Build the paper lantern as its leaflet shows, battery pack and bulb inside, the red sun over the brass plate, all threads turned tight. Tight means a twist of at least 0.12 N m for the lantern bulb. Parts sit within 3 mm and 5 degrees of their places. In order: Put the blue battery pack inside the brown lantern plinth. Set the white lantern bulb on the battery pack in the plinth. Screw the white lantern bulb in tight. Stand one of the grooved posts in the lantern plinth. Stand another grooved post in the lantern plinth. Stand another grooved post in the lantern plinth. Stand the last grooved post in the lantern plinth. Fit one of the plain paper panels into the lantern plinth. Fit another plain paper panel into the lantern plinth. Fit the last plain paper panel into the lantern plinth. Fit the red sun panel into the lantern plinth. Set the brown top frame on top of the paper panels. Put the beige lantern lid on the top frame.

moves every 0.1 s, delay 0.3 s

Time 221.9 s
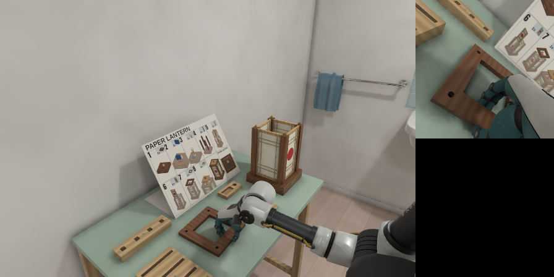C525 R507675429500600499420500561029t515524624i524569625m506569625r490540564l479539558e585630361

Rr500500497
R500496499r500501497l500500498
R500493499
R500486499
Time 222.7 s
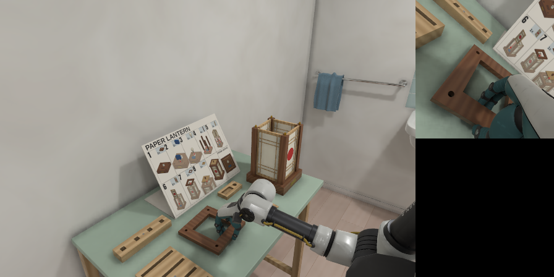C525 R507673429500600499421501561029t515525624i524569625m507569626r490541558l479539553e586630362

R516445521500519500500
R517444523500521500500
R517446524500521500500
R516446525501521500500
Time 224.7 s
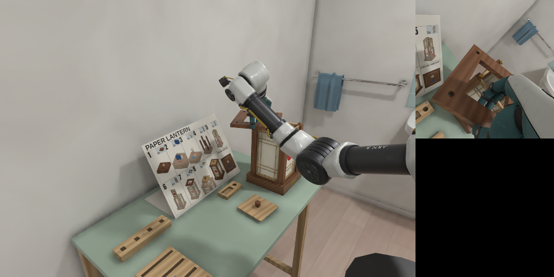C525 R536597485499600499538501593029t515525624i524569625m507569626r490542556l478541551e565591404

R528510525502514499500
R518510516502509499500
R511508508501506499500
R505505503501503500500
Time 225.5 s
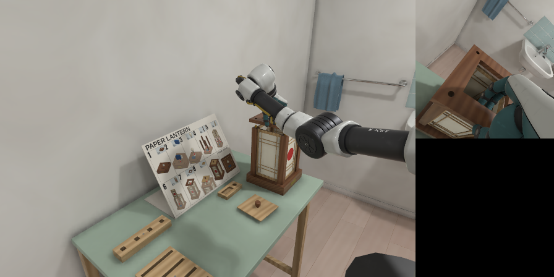C525 R554604503499600499566501575029t515525624i524569625m507569626r490542556l478541551e565577411

hold
R501497497
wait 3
R501499497501500499500
R501501497
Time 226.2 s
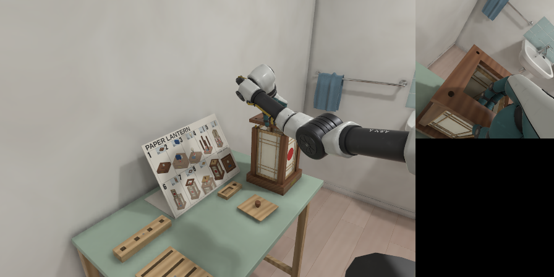C525 R554604503499600500566501575029t515525624i524569625m507569626r490542556l478541551e566578411

R501503497502500498500
R501503497
R500504497502501499500
R500504498
R500504498
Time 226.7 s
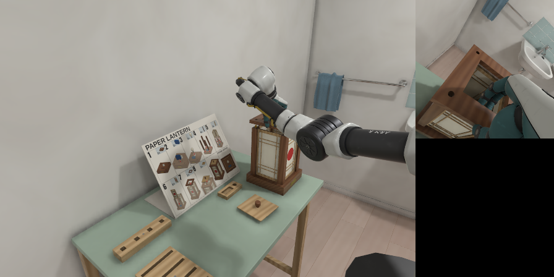C525 R554605503501600500566499575029t515525624i524569625m507569626r490542556l478541551e566579411

R501504498
R501503497
R501502498
R501502498
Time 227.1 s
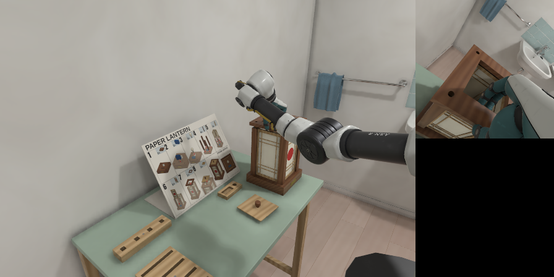C525 R554608503501600502566498575029t515525624i524569625m507569626r490542556l478541551e566581410

R501502498
R501502497
R501501497
R501501497
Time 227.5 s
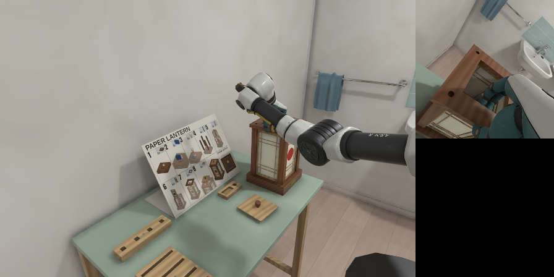C525 R554610503501600502566498575029t515525624i524569625m507569626r490542556l478541551e567581410

R500501498t506539483i497478492r500501500l500501500
R501498498
R500498498
R501498498
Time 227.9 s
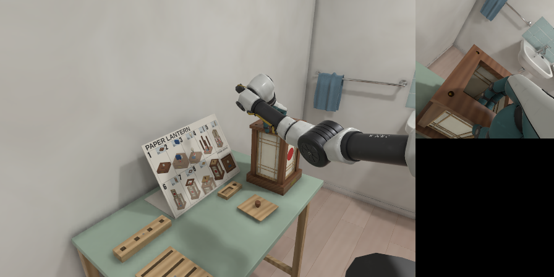C525 R554611503501600502566498575028t515525624i524569625m507569626r490542556l478541551e567582410

hold
hold
hold
Rt505537485i496479493m499480491
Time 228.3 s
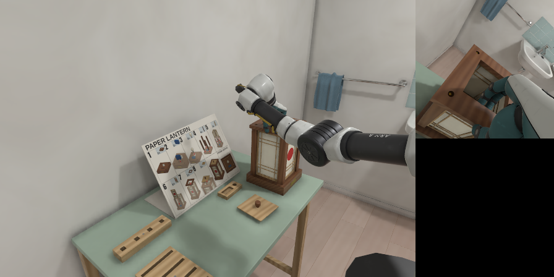C525 R554610503501600502566498575029t515525624i525569625m507569626r490543556l478542551e567582410

Rt502519495i498490498m499490497
Rt500499500i501500500m499500500
Rt500498500i501502500m500502500
Rt500496500i501504500m500504500
Rt500489499i500511499m500511499r500499502l500499502
Rt500489500i499510500r500497504
Rt500494500i499505500m500505500r500498507l501498505
Rr500500504l501499503
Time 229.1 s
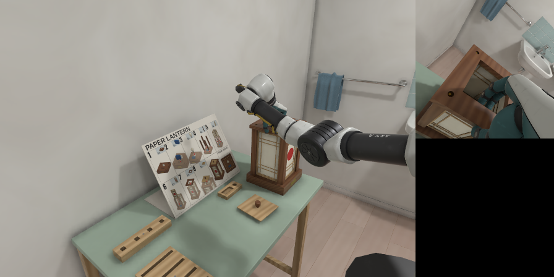C525 R554611503501600502566498575034t515522624i525571626m507572626r490543556l478542551e567582410

R500498498t500502500r500500503l501498504
Rm500499500r500500502l501499503
hold
Rr500500502l500500502
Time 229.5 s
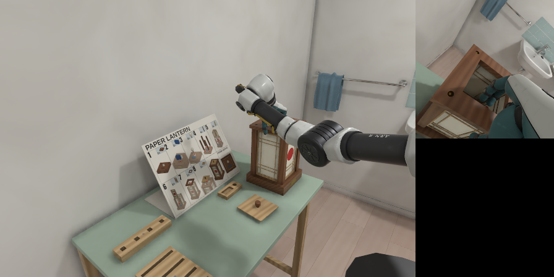C525 R554611503502600502566498575052t515513624i524580626m506580626r490541562l478540555e567582410

R501496498r500500502
R501493498i500499500m500498500
R501486498t500505501i500495500m500494500
R501479497
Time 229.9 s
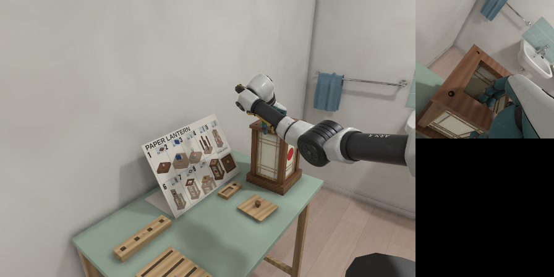C525 R554611503501600502566498575050t515515624i524579626m506579626r490541565l479539559e567582410

R495474490500498500500t500505500i500495500m500495500
R486473480500497500500t500502500i500498500m500498500
R476484468500494500500t500508498i500495499m500495498r500500499l501500499
R470499459500493500500t500501500i500499500m500499500r500499500l501500500
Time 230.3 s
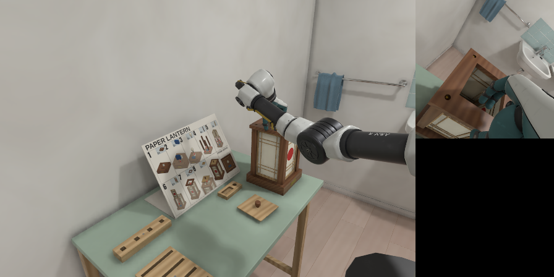C525 R554606503502600502566497575041t515519625i524575626m506574626r490541566l478539559e566580410

R471519456499492500500m500501500
R476532459499491500500r500500501l500500501
R483544465499491500500
R490550471499492500500
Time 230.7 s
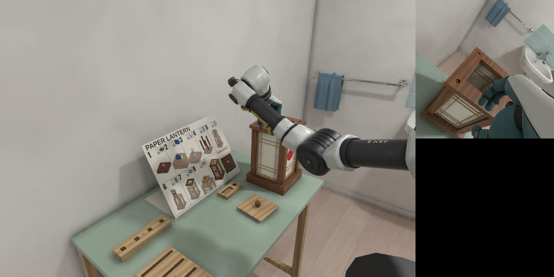C525 R545602491501600503560497580033t515523624i524572625m506570625r490540565l479539559e566587407

R495553476499492501500
R498555479499492501500
R499555480499492501500
R501555481499492500500
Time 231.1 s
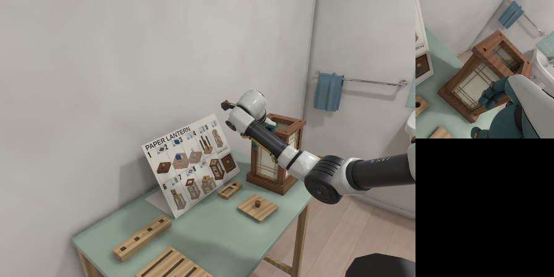C525 R539619478501600502551498586036t515521624i524572626m506572625r490540566l479539560e570602398

R501554481500491500500
R501553481500490500500
R500546482500491501500
R500537485499493501500
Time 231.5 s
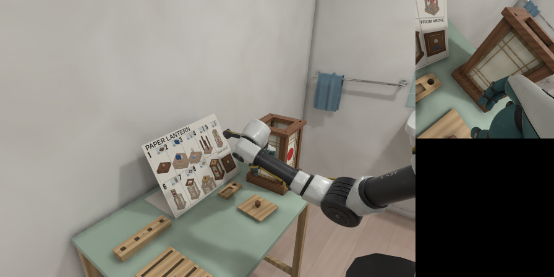C525 R538641471501600501541499591036t515521625i524572626m506573625r490540566l479539560e578613390

R499527490500495500500
R499517494
R499508497500499500500
R500503498
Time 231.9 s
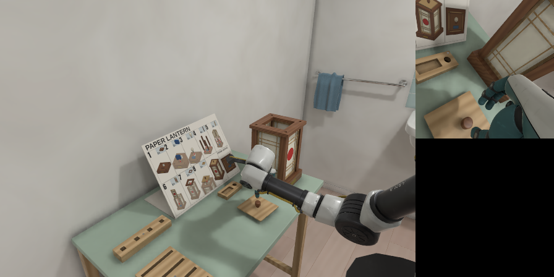C525 R538659465500600500531500595036t515521625i524572626m506573625r490540566l479539560e584621382

hold
hold
hold
hold
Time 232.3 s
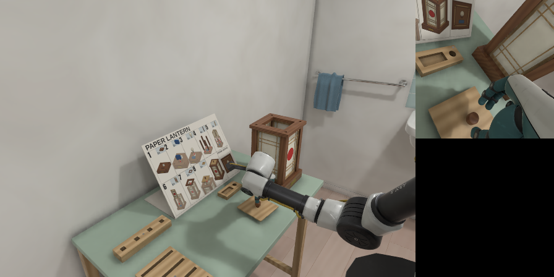C525 R538663464500600500529500596036t515521625i524572626m506573625r490540566l479539560e585622380

hold
R500498500
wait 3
R500500499
R500502500
R499507500
R499510499
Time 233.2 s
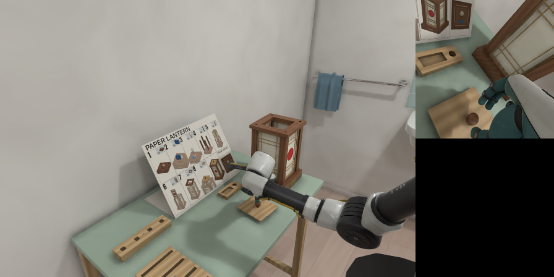C525 R538663465500600500529500596036t515521625i524572626m506573625r490540566l479539560e585622380

R499513499
R500513499t500506500i500494500m500495500
R501510499
R501506499i500494500m500495500
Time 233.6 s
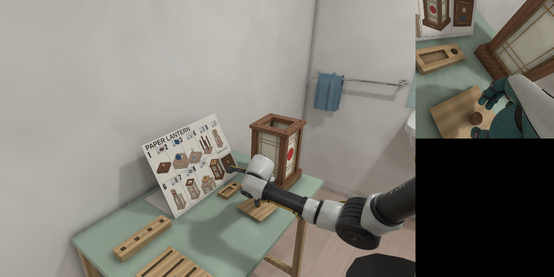C525 R538666465500600500529500596036t515521625i524572626m506573625r490540566l479539560e584622380

Rt500505500i500494500m500495500
Rt500504500i500494500m500495500
Rt500504500i500494500m500495500
Rt500505500i500494500m500495500
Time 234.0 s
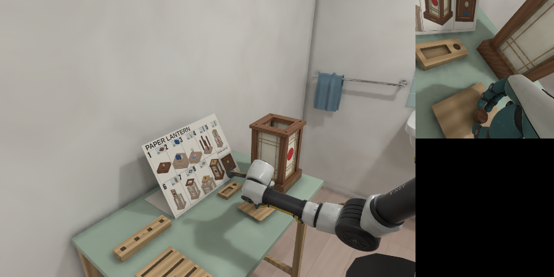C525 R538670465500600500529500596025t515527624i524566626m506567625r490540566l479539560e583622379

Rt499500500i500498500m500495500
Rt500504499i499497499m500498499
Rt501513496i499494497m500495497r500500498l500500498
Rt502521493i498491496m499493496r500500497l501500497
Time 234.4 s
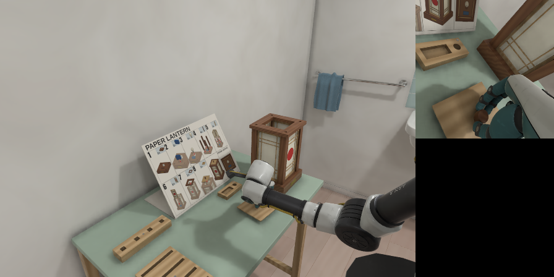C525 R538670465500600500529500596016t515530625i524560626m506562626r490540566l479539560e583622379

Rt502516495i499493498m499494498
Ri498492498m499493498r500500497l501501497
Rr500500497
R500497499m500493497l500500498
R500494499t501516495r500500497l500500498
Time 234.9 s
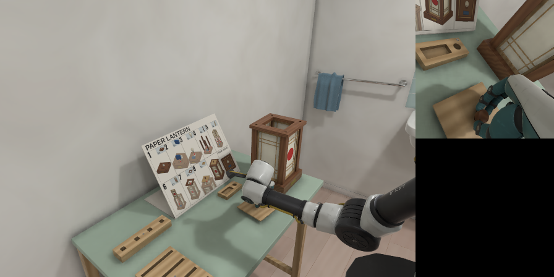C525 R538671465500600500529500596014t515532624i524560625m506561625r490540563l479539557e583622379

R500486499
R500477499t501517495i499491497r500501497l500501498
R500466501m500493497r500501497l500501498
R500455504t502518494i498490496m500492496
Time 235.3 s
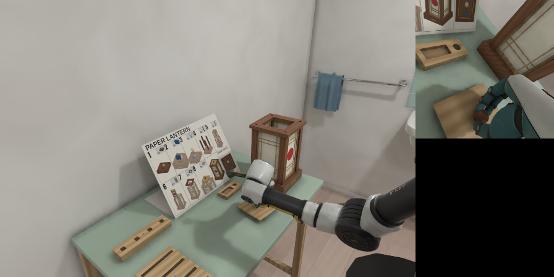C525 R538670465500600500529500596014t515532624i523559626m506561625r490540560l479540554e583622379

R499446507501499501500t502520493i498490496m500490495r500501498
R499440510i498489496l500501499
R499439510500499500500t502521493r499501499
R499436512r499502499
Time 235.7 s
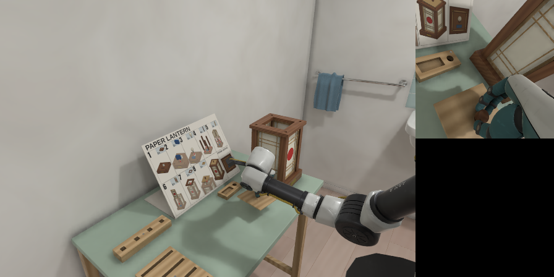C525 R538656466500600500529500596013t515532624i524559625m506561625r490541557l478541552e584621382

R499439512499499500500
R500437514500499500500
R501438515500498500500
R502438516
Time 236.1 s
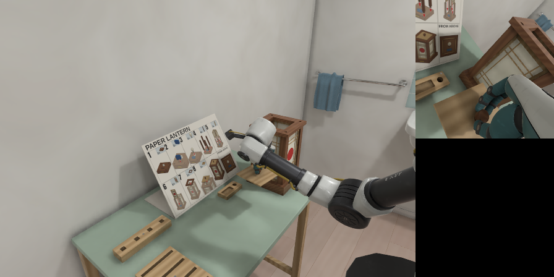C525 R537633471500600501528500596013t515532624i525558625m506561625r490543556l478542551e583615390

R503439520500498500500
R506441524
R512449530500498499500
R519459537501498500500
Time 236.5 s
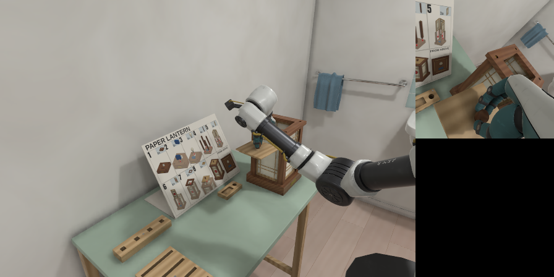C525 R538610477499600500526500597013t515532624i525558625m506561625r490543556l478542551e577605399

R528473542501497500500
R535486545501497500500
R539499544
R539507542501498500500
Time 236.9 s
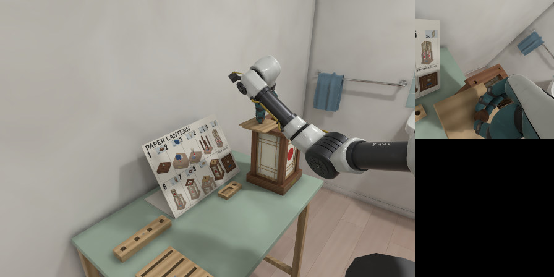C525 R543593491500600500523500597013t515532624i525558625m506561625r490543556l478542551e572590408

R535511536501498500500
R530513529501498500500
R521512519
R512511510
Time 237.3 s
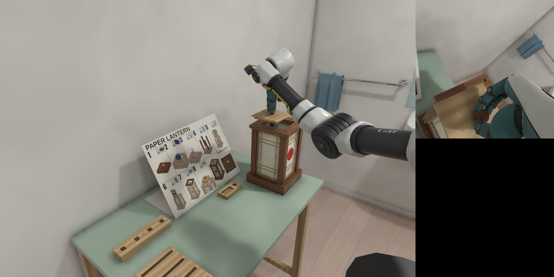C525 R557593508500600499520501598013t515532624i525558625m506561625r490543556l478542551e577579414

R506507504
hold
hold
hold
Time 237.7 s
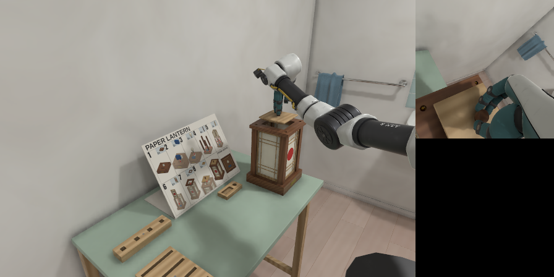C525 R565598516500600500519500598013t515532624i525558625m506561625r490543556l478542551e579574416

hold
hold
R501498497
R501498496
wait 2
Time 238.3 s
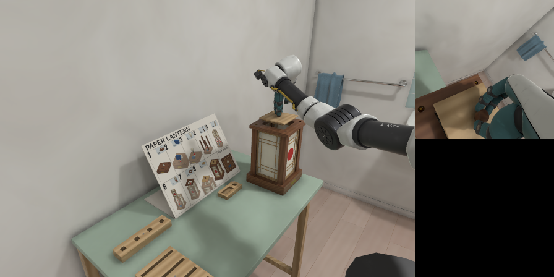C525 R565599516500600500519500598013t515532624i525558625m506561625r490543556l478542551e579574416

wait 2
R500500497501498501500
R500502497501497501500
R501504497501497501500
R500504497501497501500
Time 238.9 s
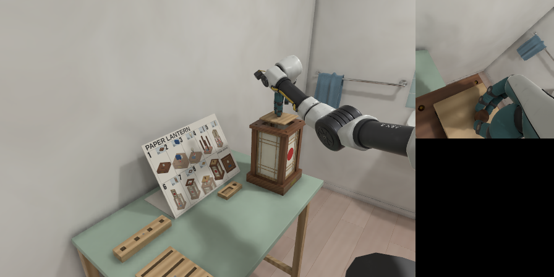C525 R565599516500600500519500598013t515532624i525558625m506561625r490543556l478542551e580575416

R500504497
R501504497
R501503498
R501504498
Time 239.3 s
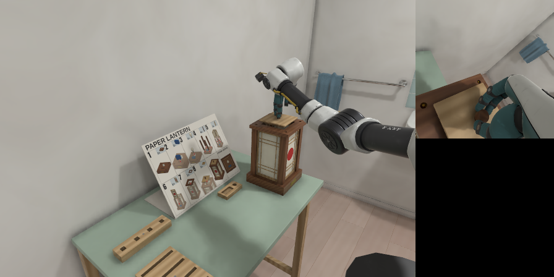C525 R565601516499600501515499599013t515532624i525558625m506561625r490543556l478542551e582577416

R500504498
R500503497t503521493i497489496
R500502497
R501501497
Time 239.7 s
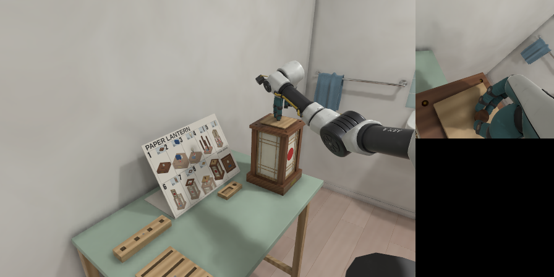C525 R565603516498600502514499599013t515532624i525558625m506561625r490543556l478542551e583579415

hold
R501498498
hold
R500498498
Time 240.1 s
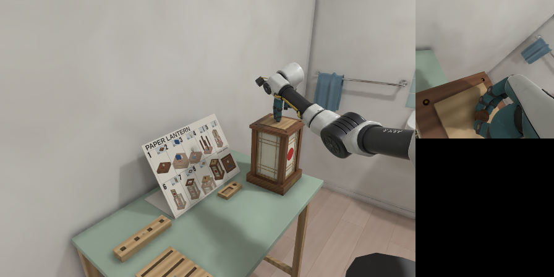C525 R565604515498600502514498599012t515533624i524558625m506561625r490543556l478542551e584580415

hold
hold
hold
Rt502514496i498493498m500493498
Rt500503499i500498499m500498499
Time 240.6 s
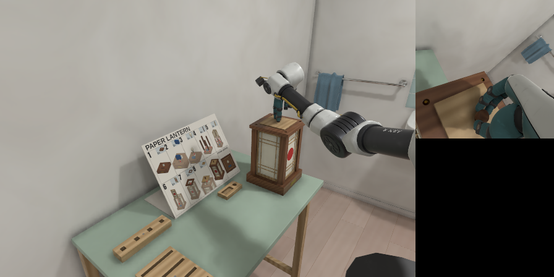C525 R565604515498600502514499599014t515532624i524559626m506562625r490543556l478542551e583579415

Rt500498500i500501500m500501500
Rt500497500i500504500m500504500
Rt500494500i500509500m500507500r500499501l500500501
Rt500489500i500515500m500512500r500498504l501498503
Rt500492500i500510500m500507500r500499503l501498505
Rr500499506l500499503
Rl500500502
Rr500500504l500500502
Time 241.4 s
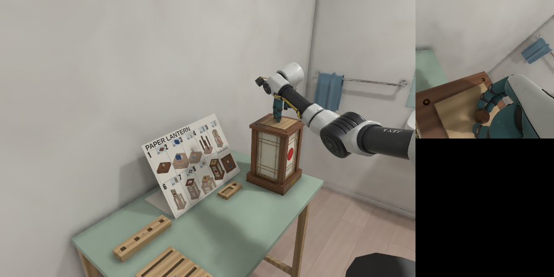C525 R565604516498600502514499599028t515525625i524568626m506569625r490542557l478541552e583579415

Rr500500502
Rt500501500r500500502
Rl501500502
Rr500500502
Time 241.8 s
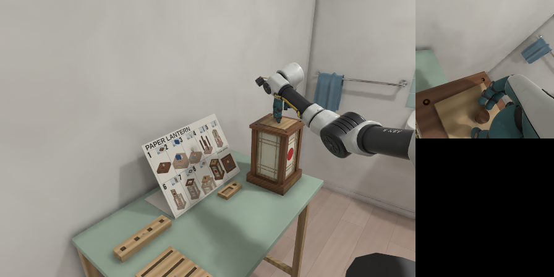C525 R565604515498600502514499599037t515521624i524573626m506573625r490541563l478540556e583579415

Rr500499501
R501495498r500499501l500500501
R501491498l500499501
R501484497
R500477497
R499467496501501501500
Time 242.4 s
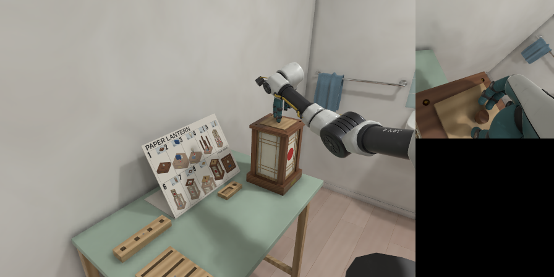C525 R565604516498600502514499599036t515521624i524573626m506573625r490540566l478540559e583579415

R497460494502502503500
R495454491504503504500
R494455490504503505500
R495460492503502505500
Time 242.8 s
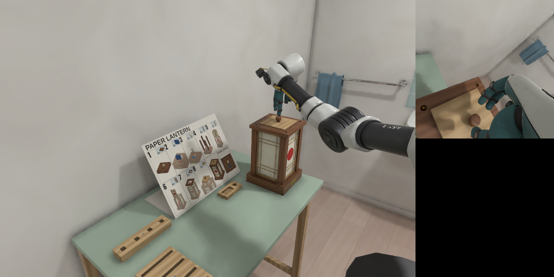C525 R564595515498600502515498599036t515522624i524573626m506573625r490540566l478539560e582576416

R497469494502501504500
R498484496502501502500
R498495496
hold
